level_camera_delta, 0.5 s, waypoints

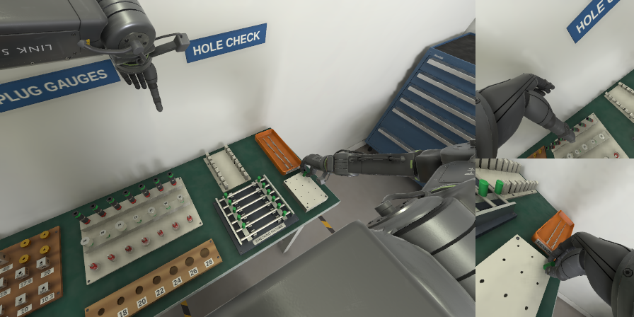R 268 685 468, -3 100 5, -50 -6 87, 7, tips 12 28 105, 18 49 105, 3 47 105, -8 34 55, -18 33 50. L -189 279 400, 0 100 0, 48 0 -88, 81, tips 13 10 103, 18 -89 104, 3 -90 105, -11 -90 102, -24 -88 86. Base. Head -29 52. Camera 1556, 0 79 62, 100 0 0

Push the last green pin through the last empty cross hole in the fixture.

R500500500500500500493t501506497i499492498m500497499r500500500l500500500 L500500500 B500500500
